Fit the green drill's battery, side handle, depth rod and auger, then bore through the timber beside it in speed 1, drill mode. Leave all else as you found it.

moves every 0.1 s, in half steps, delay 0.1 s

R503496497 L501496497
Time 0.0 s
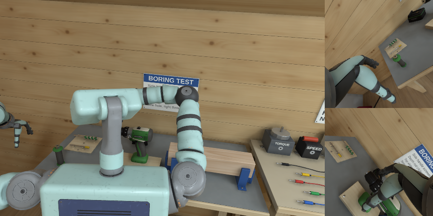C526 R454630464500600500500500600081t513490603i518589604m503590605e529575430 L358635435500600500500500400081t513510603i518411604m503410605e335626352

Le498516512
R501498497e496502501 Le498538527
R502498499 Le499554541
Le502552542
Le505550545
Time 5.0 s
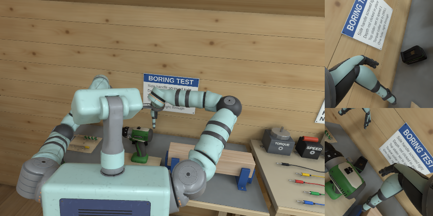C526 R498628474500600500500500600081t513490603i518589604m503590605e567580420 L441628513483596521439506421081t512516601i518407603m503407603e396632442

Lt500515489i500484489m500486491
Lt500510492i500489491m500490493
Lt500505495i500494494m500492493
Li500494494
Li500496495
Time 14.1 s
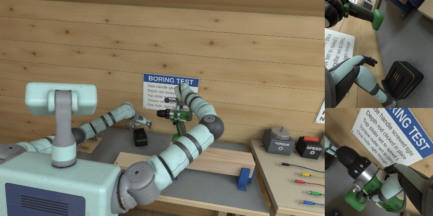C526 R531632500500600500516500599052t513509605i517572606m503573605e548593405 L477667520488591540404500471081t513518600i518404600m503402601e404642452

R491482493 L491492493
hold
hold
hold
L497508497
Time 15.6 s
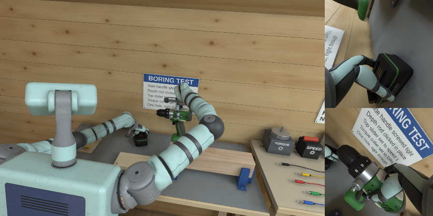C526 R531631500500600500516500599052t514509605i517573606m503573605e548592405 L476684524488591541404500471081t512510603i517409603m503411605e406645450

L493498494t500486503i500512504m500506501
Lt500473503i500521505m500510501
Lt501466502i500526505m500512501
L491498495t501467501i500526504
hold
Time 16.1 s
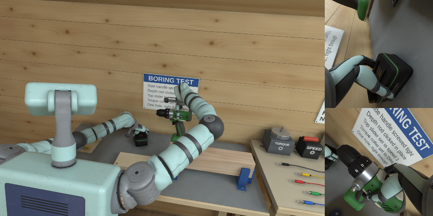C526 R530631500500600500516500599052t514509605i517573606m503573605e548592405 L476684524488591541404500471076t512504605i517412604m504417606e406645450

hold
Rt500529494 Lm500509500
R494484496
hold
L491498495500498500500
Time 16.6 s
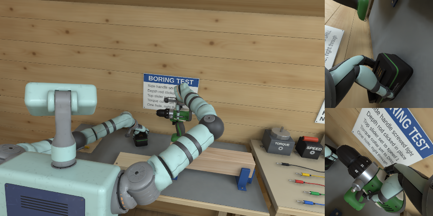C526 R530631500500600500516500599052t513508605i517572606m503573605e548592405 L476684524488591541404500471074t513503605i517414605m504417606e406645450

L486490493500490500500
L481484490500480500500
L476482488500466500500
L473484485501454502500
L470484484503450501500
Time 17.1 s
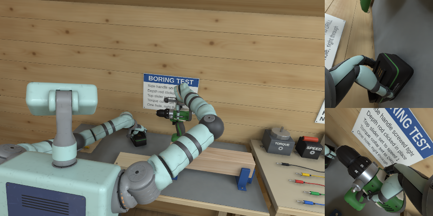C526 R530631501500600500516500599052t513508605i517572606m503573605e548592405 L471683523478591535415499448074t513502605i518414605m504417606e403649450

L472482483502448499500
L472484483500448500500
L471488486500448500500
L469490487500448500500
L471488486501450502500
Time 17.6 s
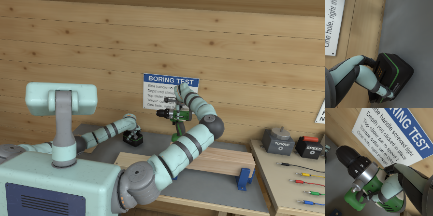C526 R530631500500600500516500599052t513508605i517572606m503573605e548592405 L463682520464591520450500413074t513502605i518414605m504418606e407650447

L471488486501450502500
L473490485502454499500e530472494
L480498487502468499500e521474498
L484508491501482502500t501478501i499516503m499507500e516480498
L491504493t500493501i500505501m500502500e513484499
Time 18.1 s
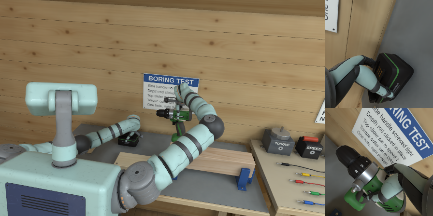C526 R530631500500600500516500599052t513508605i517572606m503573605e548592405 L458684519458591507483500401074t513503605i518414605m504417606e413647446

Lt500501500i500499500m500499500e508490499
hold
Lt501500500i500499500m500498500
L493500494t501499500i500501500m500497500
Lt501503499i500498499m500494499
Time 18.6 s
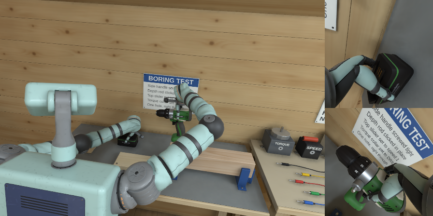C526 R530631500500600500516500599052t513508605i517572606m503573605e548593405 L458684518458590507484500401081t513508604i518410604m504415606e413646446

Lt500504499m500494499
Lt500504499i501497498m500495499
Lt500503499i501497498m500497499
Li501497497
Lt501500500
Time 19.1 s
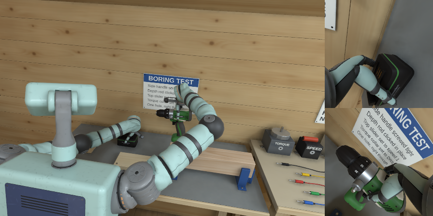C526 R530631500500600500516500599052t513508605i517572606m503573605e548593405 L458684519458590507484500401081t512514602i518408603m504408605e413646446

Li500499499
Lt500499501i500500501
hold
Lt500498501
hold
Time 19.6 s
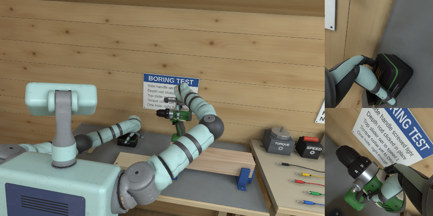C526 R530631500500600500516500599052t513508605i517572606m503573605e548592405 L458685518458590507484500401081t513514602i518408603m504408605e413646446

Lt500498500i500501500
Le500480506
L495494493e495466515
Le494460517
Lt500501500e497460514
Le500458511
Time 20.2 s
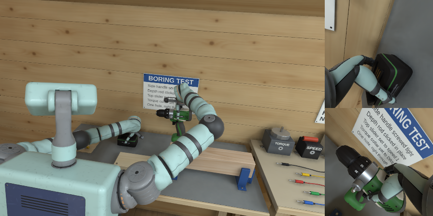C526 R530631500500600500516500599052t513508605i517572606m503573605e548592405 L458685518457590507483500401081t513512602i518409603m504408605e410639449

Le505458507
Le510458503
Le514458499
Le517462495
Le520466492
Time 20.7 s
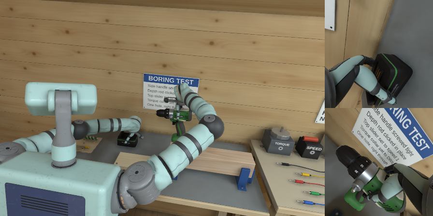C526 R530631500500600500516500599052t513508605i517572606m503573605e548592405 L458685518458590507483500401081t513513602i518409603m504408605e410627451

Le525468488
L495494493e528474484
Le530480484
Le531484481
Rt502529494 L493494494e530490479
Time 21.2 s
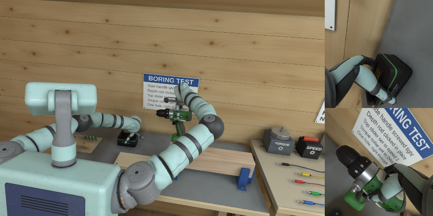C526 R530631500500600500516500599052t513508605i517572606m503573605e548592405 L458685518458590507484500401081t513513602i518409603m504408605e416617448

Le526498483
hold
L493494494
hold
hold
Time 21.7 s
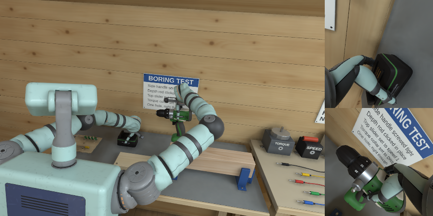C526 R530631500500600500516500599052t513508605i517572606m503573605e548592405 L458684519458590507483500401081t513513602i518409603m504408605e419615446

L503478492
L509460490499500498500t500497501i500502501m499504500
R488484496 L505448491498500490500t500495502i500504502m499506501e488484507
R478486500 L497446493499498481500t500493502i500506502m500508501e464468519
R461486505 L477456496496498469500t500490501i500511501m500511500e433458533
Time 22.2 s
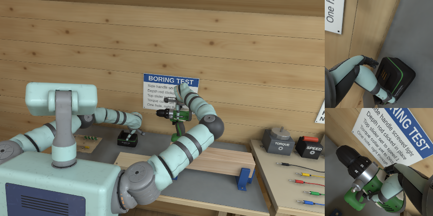C526 R529631500500600500516500599052t513508605i517572606m503573605e547592406 L460677518462592506484500401081t513510603i518411604m503413605e415608447

R449488507501500502500 L461472500494500457500t500498501i500503501m500505500e409454536
R436486513501500504500 L453482501491500450500t500496500i500505500m500505500
R432488512 L450488498490500448500t500496500i500504500m500505500
R430488513503500501500 L450494498491500450500t500496500i500503500
R430490513501500504500 L450498498493500449500t500497500i500503500m500505500
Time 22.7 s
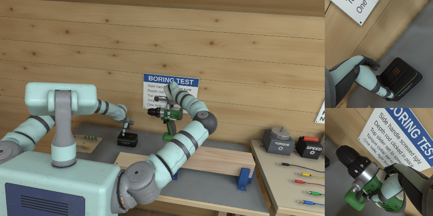C526 R514632505498600500516500599052t513508605i517572606m503573605e541591413 L452672519503600499484500401066t513501605i518422606m503423605e388597455

R430490513501500504500 L452502498492500447500t500496500i500503500m500505500
R430490513 L451504496490500448500m500505500
R430488513501500504500 L449504497491500450500t500497500i500503500m500505500
R430488513 L450506494491500450500t500497500i500504500m500505500e418546500
R430488513 L454508493491500450500t500497500m500505500
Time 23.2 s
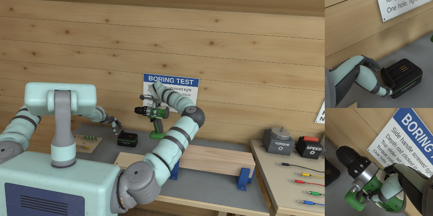C526 R495634510495600500516500599052t513508605i517572606m503573605e531591422 L441673519549587492484500401056t513497605i518425606m503430605e361603456

R432488512503498503500 L458510493493500449500t500497500i500504500m500505500
R434490511 L465512493493500451500t500496500i500504500m500505500
R437492510501500504500 L470512495494500457500i500504500m500505500
R445494509 L478514498494500464500t500496500i500504500m500505500
R455496505 L493518499496500469500t500496500i500505500m500505500
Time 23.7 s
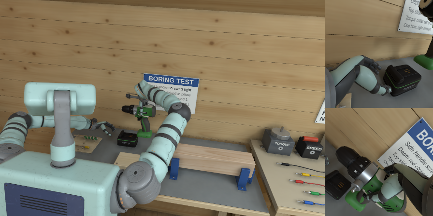C526 R477635515493600501516500599052t513508605i517572606m503573605e519592429 L432676520581557487484500401044t513492605i518431606m504438605e341636451

R464500501 L510524498499500481500t500496500i500505500m500505500
R471500498 L523524499t500495500i500505500m500505500
R483498496 L525514497499500498500t500496500i500506500m500505500
R491492495 L515504494t500495500i500506500m500505500
L507496495t500495500i500506500m500505500
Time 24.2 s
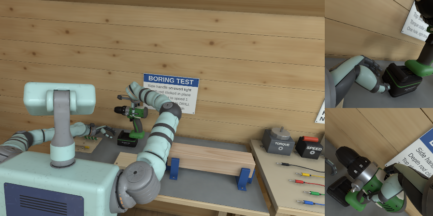C526 R468639516493600501515500599052t513508605i517572606m503573605e513594432 L435682521587547486484500401031t513486605i518439606m504446605e345648449

R500484494 Lt500494500i500507500m500505500
Lt500494500i500507500m500505500
Lt500494500i500507500m500505500
Lt500494500i500507500m500505500
Lt500494500i500507500m500505500
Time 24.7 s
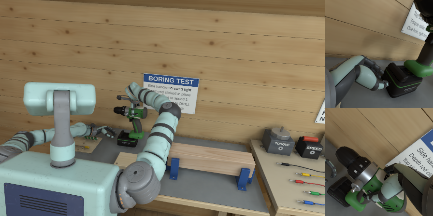C526 R468639516493600501515500599052t513508605i517572606m503573605e513594432 L435683521587547486484500401014t513478605i518449606m504453606e345648449

R503486492 Lt500494500i500507500m500504500
R506486493 Lt500494499i500506499
Lt500494499
Lt500494500
R501484493
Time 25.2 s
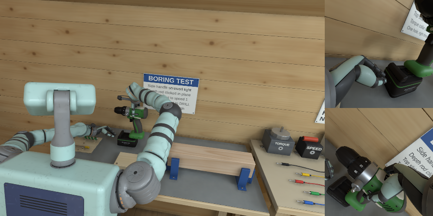C526 R469639516493600501515500599052t513508605i517572606m503573605e514594431 L435682521587547486484500401000t513470604i518458605m504458606e345648449

Lt500495500
R498484494 Lt500495498i500504499m500502499
R488488496501500502500 Lt501486494i499510496m500505497
R480490497501498504500 Lt501486494
R475492497502498506500 Lt501495498i499504498m500501499
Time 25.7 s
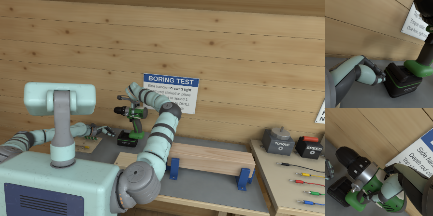C526 R467639517492600501515500599052t513508605i517572606m503573605e513595432 L435682521587547486484500401000t512464604i519459605m503460604e345648449

R475490497 Lt501498499i499502499m500500501
R480488497501500502500 Lt501499499
R483486496
R488486496 Lm500500499
hold
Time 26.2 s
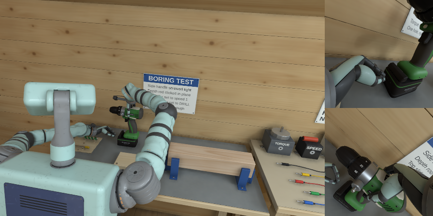C526 R461640517490599501515500599052t513508605i517572606m503573605e509596434 L435683521587547486484500401000t512466604i518458605m503460605e345648449

R500484494
hold
hold
R500486494 L501494493
R498486494501500502500 L510496492
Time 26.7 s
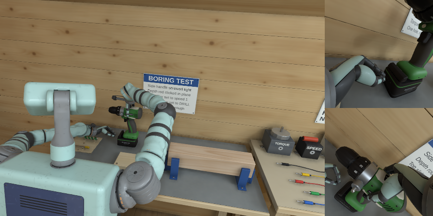C526 R460640517490599501515500599052t513508605i517572606m503573605e508596434 L435683521587547486484500401000t512465604i518458605m503459604e345648449

R496488495501500504500 L517496493502498499500
R496488495501500504500 L515496494
R495490493 L509496494
R497490493501500502500 L504494494i500502499
R500490494 L501492493
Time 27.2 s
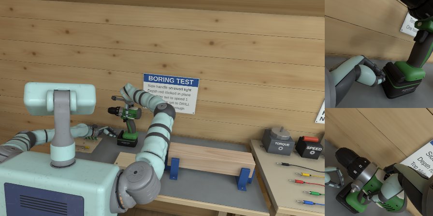C526 R459641518488599502514500599052t513508605i517572606m503573605e508596434 L438683521587547487485500401000t512465603i518458605m503459604e347648450

hold
hold
hold
R500498494t501515498i500491499m500494499
Rt501500500i500501500m500499500
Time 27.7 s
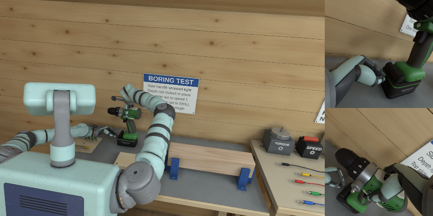C526 R459642518487599502515500599052t512508605i517572606m503573605e508597434 L438683521587547487485500401000t512465603i518458605m503459604e347648450

Rt500499500m500501500
Rt501498500i500501500m500501500
R499498496t501498500i500501500m500502500 Li499503499
Rt501498500i500502500m500502500
Rt500490499i500509500m501508500
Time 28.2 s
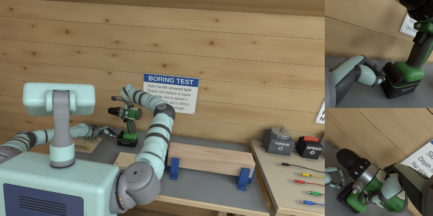C526 R458641517487599502515500599058t513505605i517576605m502577605e508597434 L438683521587547487485500401000t512465603i518458605m503459604e347648450

Rt500490500i501510500m501509500
Rt500493500i501506500m501505500
Rt500498500i501500500m501500500
Ri500497500m500498500
Ri500497500m500498500
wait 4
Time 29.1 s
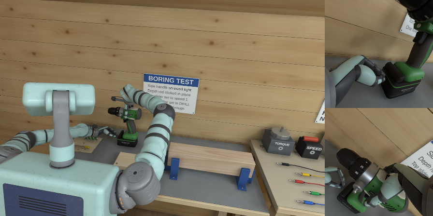C526 R459642517487599502515500599072t512497604i518581606m503582605e508597434 L438683521587547487485500401000t512465603i518458605m503459604e347648450

R501496497
R502498499
hold
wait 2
R509484494
R519472493
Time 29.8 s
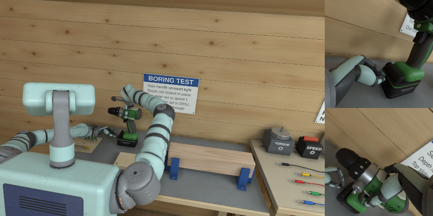C526 R459641518487599502515500599072t512497604i518581606m503582605e508597434 L438683521587547487485500401000t512465603i518458605m503459604e347648450

R531462492500502500500
R541456490501504504500t500503500i500499500m500497500
R551458488503508507500t500505500i500496500m500495500 Li500502499
R559466487505514513500t500507500i500494500m500493500
R565476485507522517500t500511500i500490500m500489500
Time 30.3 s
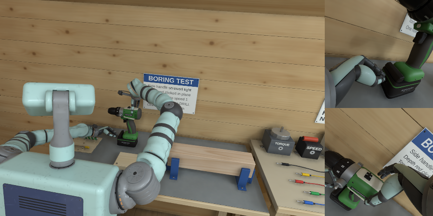C526 R469632516483599504519499598066t513500605i518578606m504578605e515593431 L438683521587547487485500401000t512465603i518458605m503459604e347648450

R569488483508526520500t500512500i500490500m500488500
R561504484509526522500t500512500i500490500m500488500
R550520484507526523500t500511500i500490500m500488500
R533538487507526523500t500510500i500488500m500488500
R519554488509526522500t500510500i500487500m500488500
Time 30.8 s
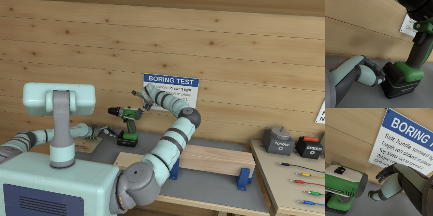C526 R485633513466592518543498590033t513517605i518563606m504561606e532595423 L438683521587547487485500401000t512465603i518458605m503459604e347648450

R510566487509526522500t500510500i500488500m500494500
R504570488509526522500t500504500m500494500
R501570491508526520500t500504500i500492500m500494500
R499566492507522519500t500505500i500493500m500494500
R493560494504518516500i500492499m500494500
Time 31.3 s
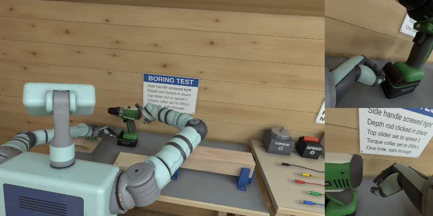C526 R486654511454581536565503576008t513527605i518547607m504548606e540608421 L438683521587547487485500401000t512465603i518458605m503459604e347648450

R490554496503516514500t500506500m500494500
R487548499504512511500t500506499i500497499 Li500503499
R484544502506510509500t500506500
R484540502503510507500t500504499i500498499m500498499
R482540503502508506500t501511496i499492497m500496498
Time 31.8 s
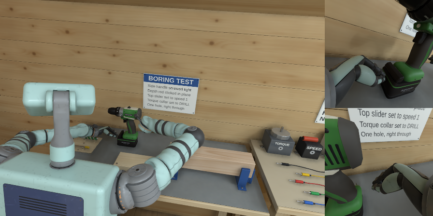C526 R482668512451575545573508568000t513534605i518543606m504542606e538618424 L438683521587547487485500401000t512465603i519458605m503459604e347648450

R480538504502506506500t501512495i499491497m500496498
R482536503502506506500t501504498i499496498m500499499
R488526503t501502499i500497499
R494512500503502501500t501502499 Lt501497500i499503499
hold
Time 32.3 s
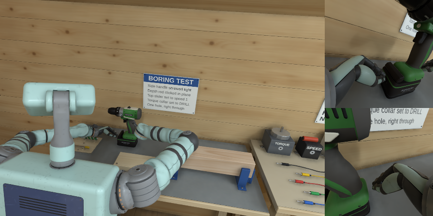C526 R478677514450572548576509565000t512534604i518541605m503540605e534625427 L438683521587547487485500401000t512465604i519458605m503459604e347648450

R501498497500502500500i500499499
hold
hold
Lt500497499
hold
R499496498
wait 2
Rt500503499
Ri500501500 Le505486507
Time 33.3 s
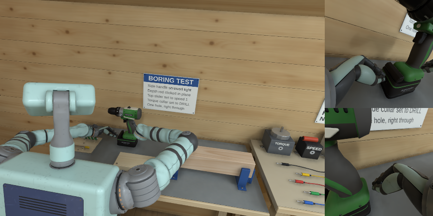C526 R478677514450572548576509564000t512533604i518540605m503540605e534625427 L438683521587547487485500401000t512465604i518458605m503459604e347648450

Le506474510
hold
Le507484508
hold
Le507488506
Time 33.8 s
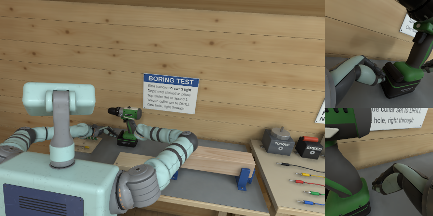C526 R478677514450572548576509564000t512533604i518540605m503540605e534625427 L438683521587547487485501401000t512465604i518458605m503459604e347642452

hold
hold
hold
R489500500 L506496498
R478504500 L510496498
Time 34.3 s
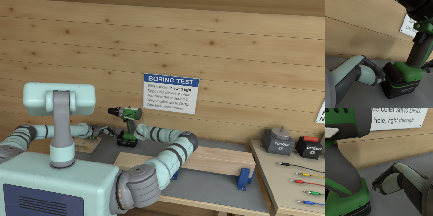C526 R478677514450572548576509564000t512533604i518540605m503540605e534625427 L438683521587547487485500401000t512465604i518458605m503459604e347640452

R478504500 L512496497t501498499i500503499
R483500500i501501500 L512496497
R483498500t502508496i500496498m500497498 L514496497e516512502
R481498501t505523486i498485491m501490494 L518496497500502500500i500501500e519514503
R481498501t505520489i498484491m501490495 L518496497t501497499e519510505
